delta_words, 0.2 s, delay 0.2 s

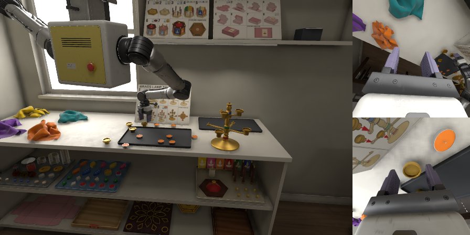R -219 514 1352, 0 100 0, 83 0 -56, 62. L -737 188 1406, 0 100 0, 95 0 31, 52. Base. Camera 570, 0 35 94, 100 -1 0

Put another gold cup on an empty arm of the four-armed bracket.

R down 8 near 1 tipaway 0 L right 0 B500500500
